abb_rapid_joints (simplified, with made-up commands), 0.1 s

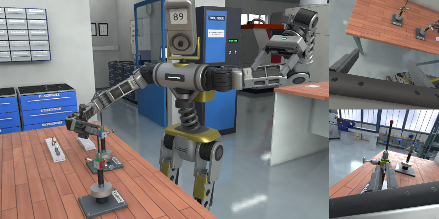R joints 48 43 -60 78 -24 58 -121, 500 -83 136, 7 100 0, 92 -6 39, 12. L joints 82 122 -40 101 -50 95 -23, 239 491 400, 61 -29 -74, -37 -93 6, 110. Torso joints 473. Base. Camera 1138 839 486, -73 -64 -23, -66 75 -1
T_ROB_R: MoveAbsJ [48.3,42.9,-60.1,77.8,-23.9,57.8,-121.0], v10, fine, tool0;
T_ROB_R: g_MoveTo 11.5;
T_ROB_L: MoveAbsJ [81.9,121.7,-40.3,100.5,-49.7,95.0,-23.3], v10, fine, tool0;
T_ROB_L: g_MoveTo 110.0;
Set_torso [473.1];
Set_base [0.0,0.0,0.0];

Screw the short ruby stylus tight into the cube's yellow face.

T_ROB_R: MoveAbsJ [48.2,42.9,-60.0,78.1,-24.1,57.5,-121.6], v20, fine, tool0;
T_ROB_R: g_MoveTo 7.8;
